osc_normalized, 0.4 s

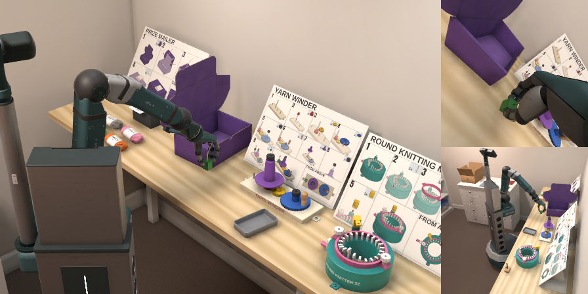R 332 -353 89, -8 -8 -99, 71 -71 0, 20, tips 15 27 124, 21 60 125, 4 63 125. Base. Camera -1578 -364 1313, 85 -2 -52, -2 -100 0

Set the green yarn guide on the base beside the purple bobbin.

[-0.016, -0.579, 0.009, 0.002, 0.001, -0.172, 0.89, 0.009, -0.006, 0.002, 0.000, 0.000, 0.000, 0.000, 0.000, 0.000, 0.000, 0.000, 0.000]
